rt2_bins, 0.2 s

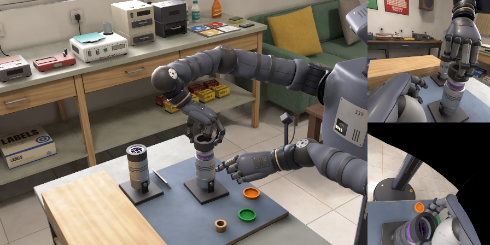R 535 -145 199, 0 0 -100, -85 53 0, 53, tips 15 12 125, 24 80 126, 6 80 125, -10 43 56, -22 42 51. L 492 -42 146, 10 -72 -69, -98 5 -19, 58, tips 15 3 124, 15 -97 126, 6 -44 74, -10 -41 66, -21 -39 60. Camera 987 809 814, -33 -82 -47, -92 40 -5

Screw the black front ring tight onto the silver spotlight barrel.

0 128 128 127 129 129 128 153 128 128 128 128 128 128 128 128 128 128 128 128 128 128 128 128 128 128 128 128 128 100 128 128 128 128 128 128 128 128 128 128 128 128 128 128 128
